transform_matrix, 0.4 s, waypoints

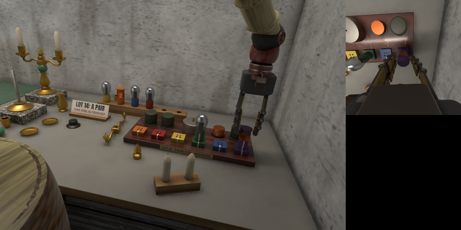R 585 -473 119, -1 0 -100, -4 -100 0, 46. Camera -91 -339 423, 90 15 -40, 19 -98 8
matrix: 0.999 -0.038 -0.011 0.585 -0.038 -0.999 -0.004 -0.473 -0.011 0.004 -1.000 0.119; gripper: 0.046

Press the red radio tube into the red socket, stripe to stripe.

matrix: 0.985 -0.170 -0.010 0.601 -0.171 -0.985 -0.006 -0.462 -0.009 0.008 -1.000 0.158
